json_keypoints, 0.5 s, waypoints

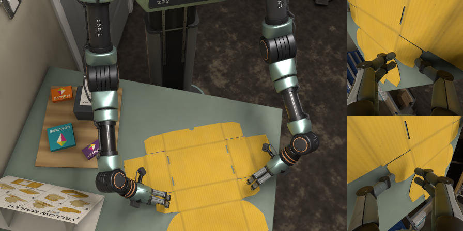R 561 -179 34, 21 57 -80, 26 75 60, 40, tips 0 -30 146, 12 28 147, -12 28 147. L 560 168 33, 20 -56 -80, -27 76 -60, 39, tips 0 29 145, 12 -28 147, -12 -28 147. Base. Camera 843 -203 1278, -43 10 -90, 20 98 1
{"right": {"points": [535.8, -246.8, 129.2, 552.7, -201.6, 15.3, 568.6, -156.1, 51.8], "thumb": [0.0, -30.0, 145.7], "index": [11.5, 27.6, 146.7], "middle": [-11.5, 27.6, 146.7]}, "left": {"points": [535.9, 235.9, 128.7, 552.5, 190.8, 14.8, 568.2, 145.9, 50.4], "thumb": [0.0, 28.8, 145.4], "index": [11.5, -27.7, 146.6], "middle": [-11.5, -27.7, 146.6]}, "base": [0.0, 0.0, 0.000]}

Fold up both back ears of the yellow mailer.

{"right": {"points": [533.8, -237.2, 151.9, 553.2, -185.2, 43.0, 565.6, -150.5, 71.7], "thumb": [0.0, -20.8, 144.5], "index": [11.5, 27.8, 147.1], "middle": [-11.5, 27.8, 147.1]}, "left": {"points": [534.9, 225.6, 152.2, 553.9, 172.7, 44.0, 565.6, 140.1, 70.8], "thumb": [0.0, 19.0, 143.2], "index": [11.5, -27.8, 147.3], "middle": [-11.5, -27.8, 147.3]}, "base": [0.1, 0.0, 0.000]}
